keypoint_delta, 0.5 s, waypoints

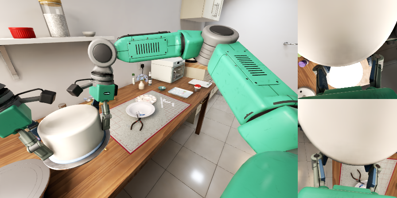R -165 262 333, -18 97 -16, -66 0 75, 77. L -277 263 233, 19 97 15, 66 -1 -75, 76. Base. Head -42 28. Camera 518, 0 48 88, 100 0 0

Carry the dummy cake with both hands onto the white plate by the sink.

R495499493491499503501499492 L504498501500500511507498502 B501473503
